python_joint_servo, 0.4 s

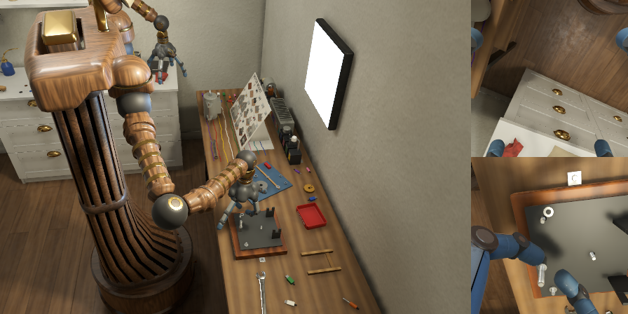R joints 91 75 -111 127 65 -83 102, 447 -440 939, 0 -1 -100, 46 -89 1, 24, tips 0 -22 163, 142 0 161, 0 22 162, -146 0 158. L joints 107 124 -111 139 100 -52 83, 330 528 1127, 0 0 -100, -49 -87 0, 195, tips 0 110 179, 110 0 179, 0 -110 179, -110 0 179. Torso joints 447. Base. Camera 18 -1461 2166, 27 72 -64, 94 -33 2
right.servo_j([1.597, 1.305, -1.946, 2.208, 1.126, -1.445, 1.780])
right.gripper.move(0.024)
right.move_thumb(0.000, -0.022, 0.163)
right.move_index(0.142, 0.000, 0.161)
right.move_middle(0.000, 0.022, 0.162)
right.move_ring(-0.146, 0.000, 0.158)
left.servo_j([1.861, 2.156, -1.945, 2.426, 1.744, -0.905, 1.454])
left.gripper.move(0.195)
left.move_thumb(0.000, 0.110, 0.179)
left.move_index(0.110, 0.000, 0.179)
left.move_middle(0.000, -0.110, 0.179)
left.move_ring(-0.110, 0.000, 0.179)
torso.move(0.447)
base.move(0.000, 0.000, 0.000)

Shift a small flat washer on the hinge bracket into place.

right.servo_j([1.521, 1.329, -1.974, 2.216, 1.130, -1.409, 1.589])
right.move_index(0.145, 0.000, 0.158)
right.move_ring(-0.146, 0.000, 0.157)
left.servo_j([1.862, 2.156, -1.945, 2.426, 1.744, -0.904, 1.453])
